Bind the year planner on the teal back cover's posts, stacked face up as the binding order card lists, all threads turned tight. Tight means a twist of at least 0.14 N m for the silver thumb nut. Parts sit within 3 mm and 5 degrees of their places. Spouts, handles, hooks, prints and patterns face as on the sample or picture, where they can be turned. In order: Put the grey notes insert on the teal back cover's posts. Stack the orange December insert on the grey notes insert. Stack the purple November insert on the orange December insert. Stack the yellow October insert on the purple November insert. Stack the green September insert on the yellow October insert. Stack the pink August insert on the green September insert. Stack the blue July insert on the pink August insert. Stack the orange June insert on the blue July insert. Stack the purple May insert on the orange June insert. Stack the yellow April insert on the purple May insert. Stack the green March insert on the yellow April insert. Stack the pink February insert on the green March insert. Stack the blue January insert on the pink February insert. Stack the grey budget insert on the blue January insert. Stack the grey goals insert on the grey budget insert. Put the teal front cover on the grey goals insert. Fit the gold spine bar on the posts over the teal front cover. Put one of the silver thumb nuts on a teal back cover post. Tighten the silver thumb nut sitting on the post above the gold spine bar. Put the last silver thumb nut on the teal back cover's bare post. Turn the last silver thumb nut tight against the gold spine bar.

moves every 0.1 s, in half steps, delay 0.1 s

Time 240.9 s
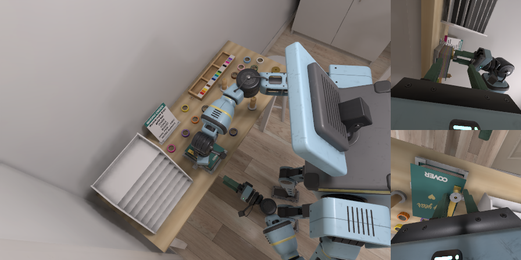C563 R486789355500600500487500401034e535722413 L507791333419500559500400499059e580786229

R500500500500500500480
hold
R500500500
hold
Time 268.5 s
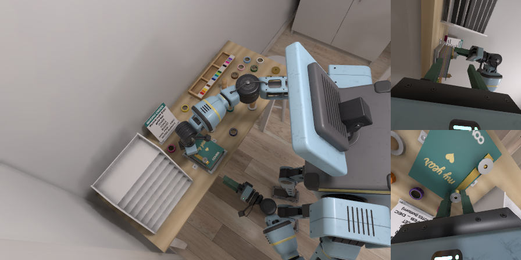C563 R470789367500600500528500404023e534724408 L507791333419500559500400499059e580786229

R500500500500612500500
R500500500499612502500e499492504
R501500498500612503500
R501500498502612501500
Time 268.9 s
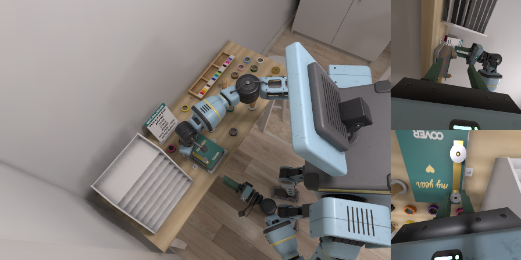C563 R470789367500600500455500411023e534724408 L507791333419500559500400499059e580786229

R500500500500612500500
R500500500499614502500
R500500500500614503500
R500500500502612501500
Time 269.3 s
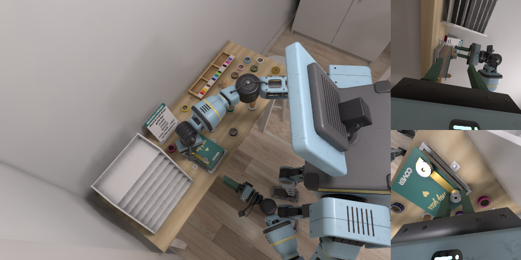C563 R470789367500600500404500474023e534723408 L507791333419500559500400499059e580786229

R500500500502612501500
R500500500500612503500
R500500500500612503500
R498500499502614501500
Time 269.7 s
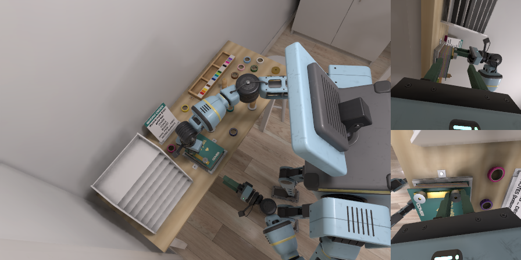C563 R470789367500600500416500554023e534723408 L507791333419500559500400499059e580786229

R498500499502614501500
R497500500500612503500
R499500502500612503500
R497500500502612501500e501490498
